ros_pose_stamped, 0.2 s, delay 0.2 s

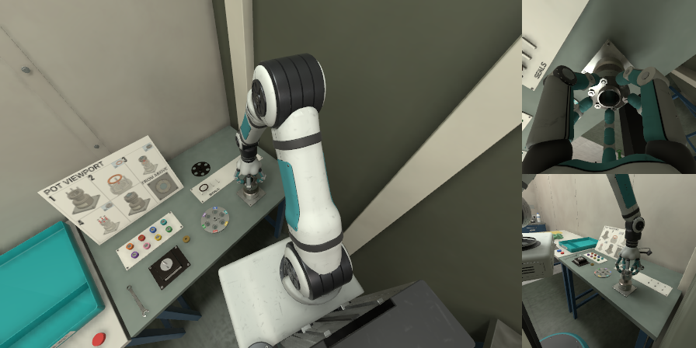R 521 -15 125, 0 0 -100, -98 -18 0, 59, tips 0 -36 145, 32 -14 145, 28 26 145, -22 32 146, -36 -10 145. Camera 10 157 885, 55 -24 -80, -40 -92 0
pose: {position: {x: 0.5208, y: -0.0145, z: 0.1252}, orientation: {x: -0.769, y: 0.639, z: -0.001, w: 0.001}}
gripper: {position: 0.0588}
thumb: {thumb_x: 0.0000, thumb_y: -0.0356, thumb_z: 0.1449}
index: {index_x: 0.0319, index_y: -0.0137, index_z: 0.1451}
middle: {middle_x: 0.0279, middle_y: 0.0255, middle_z: 0.1448}
ring: {ring_x: -0.0219, ring_y: 0.0320, ring_z: 0.1457}
little: {little_x: -0.0355, little_y: -0.0100, little_z: 0.1453}

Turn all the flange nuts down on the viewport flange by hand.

pose: {position: {x: 0.5188, y: -0.0135, z: 0.1345}, orientation: {x: -0.861, y: 0.509, z: 0.000, w: 0.000}}
gripper: {position: 0.0718}
thumb: {thumb_x: 0.0000, thumb_y: -0.0434, thumb_z: 0.1468}
index: {index_x: 0.0409, index_y: -0.0133, index_z: 0.1464}
middle: {middle_x: 0.0259, middle_y: 0.0356, middle_z: 0.1462}
ring: {ring_x: -0.0254, ring_y: 0.0351, ring_z: 0.1466}
little: {little_x: -0.0410, little_y: -0.0132, little_z: 0.1466}
